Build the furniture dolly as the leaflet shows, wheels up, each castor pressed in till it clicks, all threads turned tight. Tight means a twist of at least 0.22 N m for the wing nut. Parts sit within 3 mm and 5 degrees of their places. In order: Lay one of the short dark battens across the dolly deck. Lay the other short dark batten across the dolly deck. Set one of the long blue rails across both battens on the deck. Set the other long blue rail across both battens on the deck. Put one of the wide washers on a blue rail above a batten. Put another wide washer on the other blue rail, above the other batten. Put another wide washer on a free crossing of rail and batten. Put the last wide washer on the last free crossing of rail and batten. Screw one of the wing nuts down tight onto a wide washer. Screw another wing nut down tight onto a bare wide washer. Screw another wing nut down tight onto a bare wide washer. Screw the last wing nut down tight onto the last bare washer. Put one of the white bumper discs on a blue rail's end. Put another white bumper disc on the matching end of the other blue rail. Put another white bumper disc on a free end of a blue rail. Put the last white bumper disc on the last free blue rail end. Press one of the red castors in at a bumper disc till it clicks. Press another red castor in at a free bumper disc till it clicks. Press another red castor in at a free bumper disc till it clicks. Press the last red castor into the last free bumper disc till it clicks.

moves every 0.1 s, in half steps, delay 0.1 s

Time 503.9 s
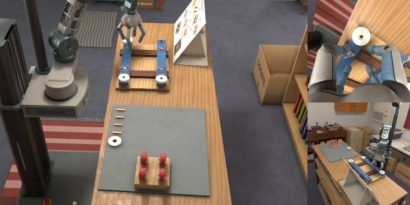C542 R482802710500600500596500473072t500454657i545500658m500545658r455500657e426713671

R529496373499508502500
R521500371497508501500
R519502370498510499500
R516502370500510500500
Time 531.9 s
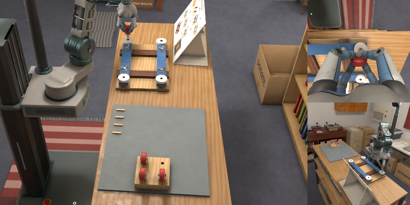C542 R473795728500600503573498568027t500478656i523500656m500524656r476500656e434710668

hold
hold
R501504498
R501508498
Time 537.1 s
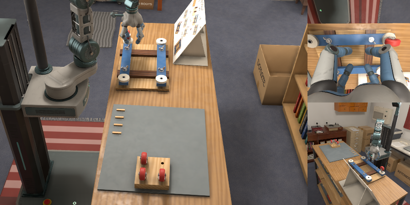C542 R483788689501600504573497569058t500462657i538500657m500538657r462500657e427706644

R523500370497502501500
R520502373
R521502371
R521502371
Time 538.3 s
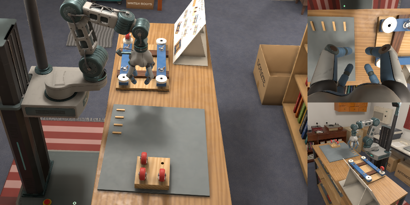C542 R495788606500600503574498568058t500462657i538500657m500538657r462500657e427708621

R514502371
R512502370
R511502372
R509502371
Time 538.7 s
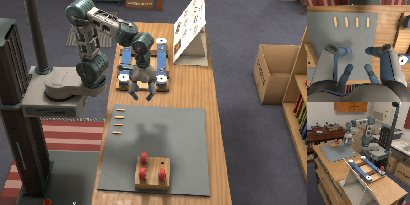C542 R498788578500600503574498568058t500462657i538500657m500538657r462500657e436707609

R507504369496502500500
R507506369
R506506371
R506508371
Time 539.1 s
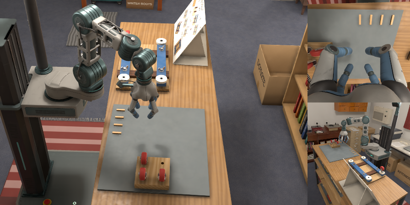C542 R499788550500600502574499567058t500462657i538500657m500538657r462500657e445707593

R505512370
R504516372
R502520371
R501522372
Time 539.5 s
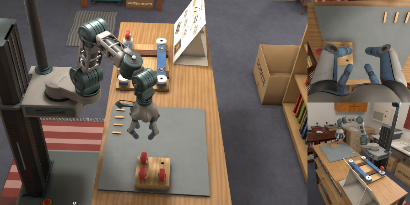C542 R499791522500600502574499567058t500462657i538500657m500538657r462500657e452712573

R500524374
R499524383
R499524397
R500520426496502500500
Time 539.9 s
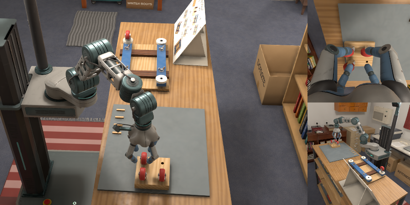C542 R499795497500600502574499567058t500462657i538500657m500538657r462500657e456722553

R501514458
R502506485498500499500
R502502497
hold
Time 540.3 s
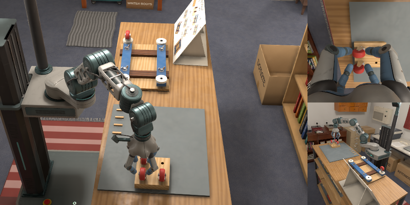C542 R498797491500600501574500567058t500462657i538500657m500538657r462500657e457725549

hold
hold
hold
R502514501i499500500r501500500
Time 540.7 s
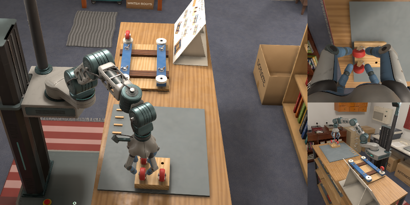C542 R499797491500600501574500567058t500462657i538500657m500538657r462500657e457725549

R504528500497500501500t500504499i495500499m500495499r505500499
R504542500t500504500i496500500m500496500r503500500
R503548502t500502499i497500499m500496499r503500499
R502540501t500501501i499500501m500499501r501500501
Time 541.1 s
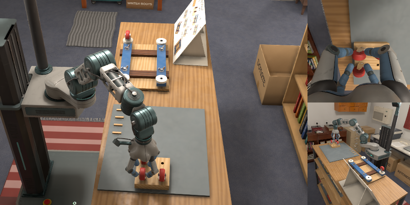C542 R499805491500600500574501567051t500465657i535500657m500535657r465500657e459726549

R500526500t500502499i496500499m500497499r504500499
R499514502t500499501i501500501m500501501r499500501
Rt500500501i501500500m500501500r499500500
Rt500499501m500501501
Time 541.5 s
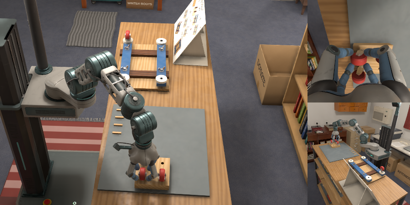C542 R499808491500600499574501567050t500465658i534500657m500535657r466500657e459727549

hold
Rt500506499i496500500m500496500r504500500
Rt500506500m500495500
Rt500506500i496500500m500495500r504500500
Rt500505500i496500500m500495500r504500500
Rt500506500i496500500m500495500r504500500
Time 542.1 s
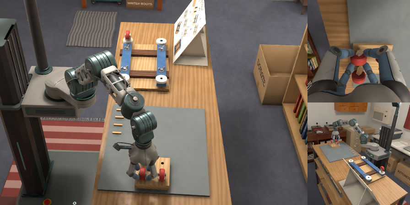C542 R499808491500600499574501567039t500472658i530500657m500530658r469500657e459727549

Rt500506500i496500500m500495500r504500500
Rt500501500i496500500m500495500r501500500
Rt500502499i499500500m500499500
Rt500512494i484500493m500483492r517500493
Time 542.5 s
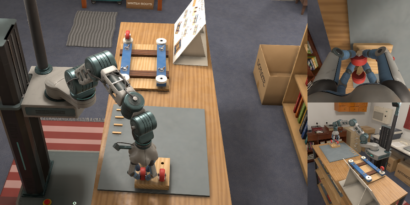C542 R499808491500600499574501567032t500475658i528500658m500526658r471500658e459727549

Rt500523487i469500482m500468481r533500482
Rt500529482i460500473m500459471r541500472
Rt500527484i463500475r540500473
Ri464500476r539500474
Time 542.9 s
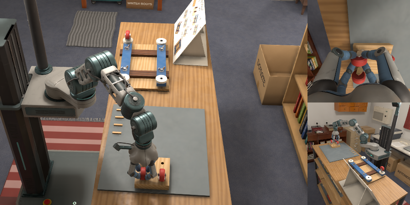C542 R499808491500600499574501567026t500478656i523500656m500524657r475500656e459727549

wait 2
R500486500
R500468500
R502452501
R505444508
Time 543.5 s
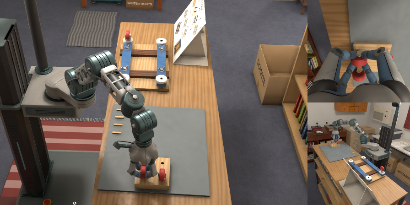C542 R499803491500600499574501567026t500478656i523500656m500524657r475500656e458726550

R519440538
R535442572
R548446599
R550452611
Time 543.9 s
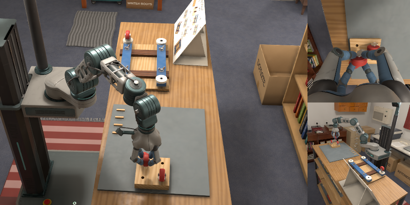C542 R505791502500600499574501567026t500478656i523500656m500524657r475500656e459720560

R548458614
R545464619503500499500
R544472625
R538482626
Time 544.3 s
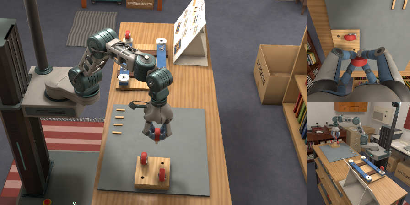C542 R515782527500600500575500567026t500478656i523500656m500524657r475500656e460714576

R533490630e499482580
R530496631
R529500633
R526502630
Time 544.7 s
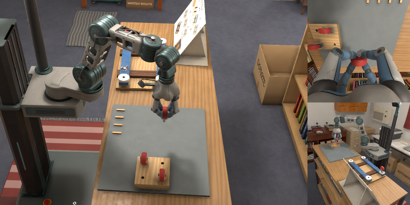C542 R522779555500600500575500567026t500478656i523500656m500524657r475500656e459710592

R524502629m499460472
R525502632t500526486m499460472
R522502633m499460471
R520502632t500526485m499460471
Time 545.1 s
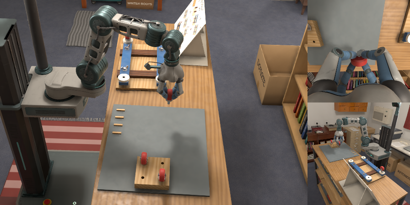C542 R527780583500600500575500567026t500478656i523500656m500524657r475500656e458709605

R518502632m499460471
R515502633501500498500m499460471r539500473
R512500633m498460471
R508500633m498460471
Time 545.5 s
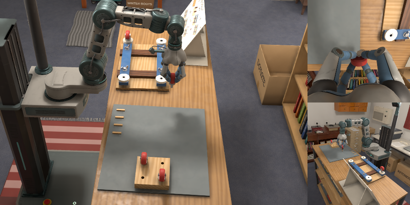C542 R531780611501600500575500566026t500478656i523500656m500524656r475500656e459709617

R507502635503498499500m498460471
R505502634m498460471
R500502633m498460471
R499502632m498460471
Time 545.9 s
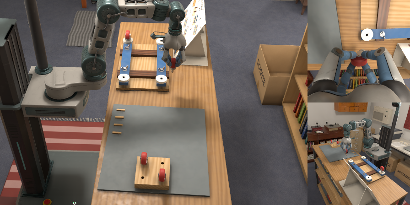C542 R532780640501600500574499567026t500478656i523500656m500523656r475500656e461710628

R496504633m498460471
R493506633m498460471
R490508634m498460471
R489510633501500498500m498460471
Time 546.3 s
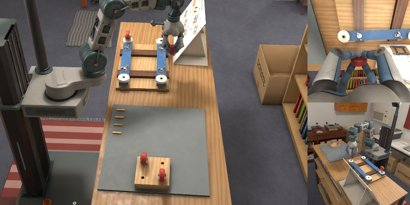C542 R531780669501600500574499567026t500478656i523500656m500523656r475500656e465713642

R487514632m498460471
R483516631m498460471
R478520631m498460471
R478522628m498460471
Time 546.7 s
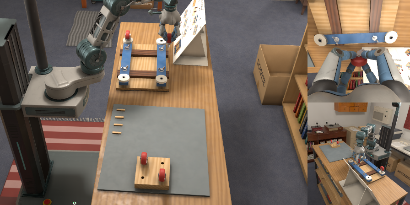C542 R528783697501600500574499567026t500478656i523500656m500523656r475500656e467720659

R475524621t499525486i464500477m498460471
R475524610m498460471
R479520581m498460471
R488514549m498460471
